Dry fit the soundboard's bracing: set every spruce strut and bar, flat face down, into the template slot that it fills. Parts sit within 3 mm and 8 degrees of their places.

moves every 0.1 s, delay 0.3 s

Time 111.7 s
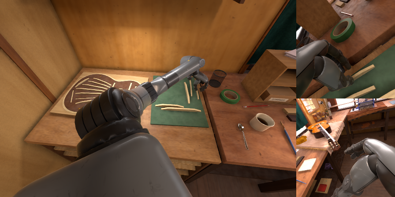C548 R630559177514565575598504478096t517487622i529606623m506607625r482607621e530573112 L588638397507600500401507510015t517469624i525438625m506437624r487460566e498594339 E562548

L500511500
hold
hold
hold
hold
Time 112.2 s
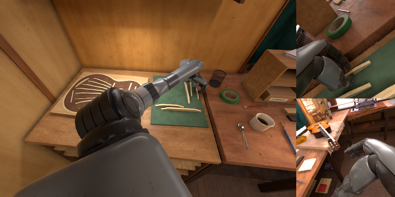C548 R630559177514565575598504478096t517487622i529606623m506607625r482607621e530573112 L588644396507600499401508511015t517469624i525438625m506437624r487460566e499594339 E562548

hold
R500500501 L498500500
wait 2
L500499500
hold
Lt500495499i500503500m500503500
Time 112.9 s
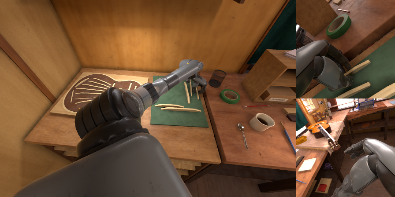C548 R630559177514565575598504478096t517487622i529606623m506607625r482607621e530573112 L588644396507600499401508511015t517469624i525438625m506437624r487460566e499594338 E562548

L501500500t500493499i500505500m500505500
Lt500494500
Lt500496500i500505500m500505500
Lt500501500i500505500m500505500
Lt500498500i500501500m500501500
Lt501492498i500502499m500501499r500499499
Lt501486496i500503498m500502498r500500497
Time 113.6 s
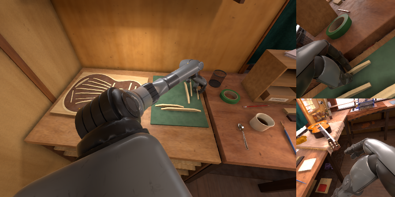C548 R630559177514565575598504478096t517487622i529606623m506607625r482607621e530573112 L588644397507600499401508511005t517464624i524442625m506442625r487460566e499594339 E562548

L500501500t501485495i500506498m500505497
Lt501488495i499507497r500500497
L501500500t502487495i499508497m500507497r500500497
Lt502488496r500500497
L501500499r500500497
